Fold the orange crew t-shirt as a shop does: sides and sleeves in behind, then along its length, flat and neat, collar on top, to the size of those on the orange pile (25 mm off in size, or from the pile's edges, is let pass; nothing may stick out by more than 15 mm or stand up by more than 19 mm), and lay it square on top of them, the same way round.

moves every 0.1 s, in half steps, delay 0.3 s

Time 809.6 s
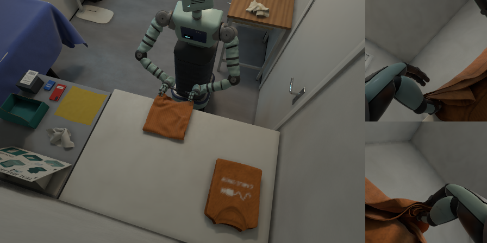C566 R465822440469507405497400494000t513530605i517543606m502542605e424813524 L515827430469501405500600501045t513490604i518433605m504432605e595816473

L499478497
L499480497
L500486500
hold
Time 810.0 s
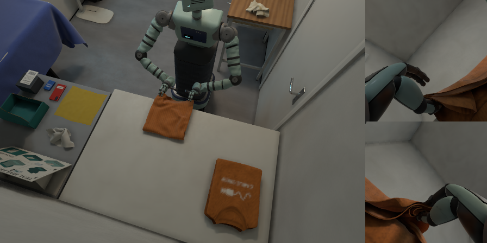C566 R465822440469507405497400494000t513530605i517543606m502542605e424813524 L515823429469507405502600506045t513490604i518432605m504432605e597812470

hold
hold
hold
hold
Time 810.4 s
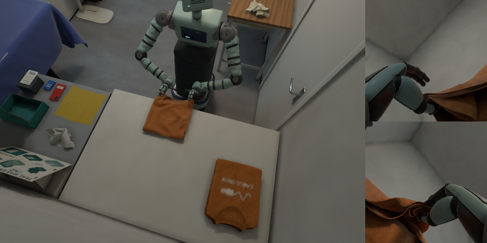C566 R465822440469507405497400494000t513530605i517543606m502542605e424813524 L515820428469507405502600507045t513490604i518432605m504432605e597811469

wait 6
Lt500499500
Lt500495500i500505500m500505500
L500498500
L500500500t500495500m500505500
L500500500t500496500i500504500m500505500
L502502501t500496500i500504500m500505500
L501504503t500496500m500505500
L499502502t500496500i500504500m500505500
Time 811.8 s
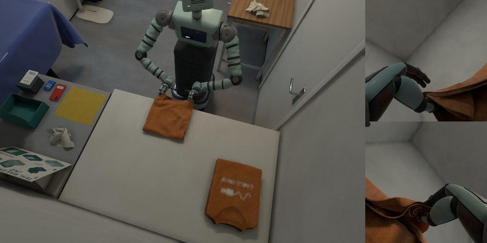C566 R465822440469507405497400494000t513530605i517543606m502542605e424813524 L515821428469507405502600507036t513486604i518437605m504437605e597811469

L500500500t500496500i500504500m500505500
L500500500t500496500m500505500
L499502502t500496500i500504500m500505500
Lt500496500i500504500m500505500
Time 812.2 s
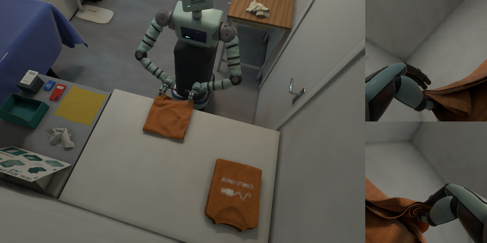C566 R465822440469507405497400494000t513530605i517543606m502542605e424813524 L514822428469507405502600507027t513481604i518441605m504442605e597812470

L500500500t500496500m500505500
Lt499496500i500504500m500505500
Lt499495500i500504500m500505500
Lt500495500i500504500m500505500
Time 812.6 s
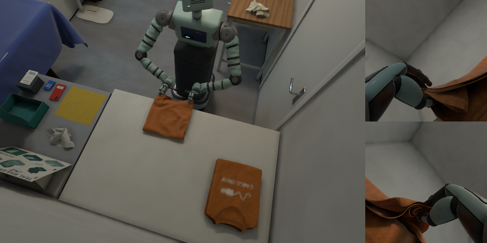C566 R465822440469507405497400494000t513530605i517543606m502542605e424813524 L514823428469507405502600507017t513477605i518446605m504448605e597812470

Lt500495500i500504500m500505500
Lt500495500i500504500m500506500
L500498500t500494499i500504500m500506499
Lt500493499i500505500m500506499
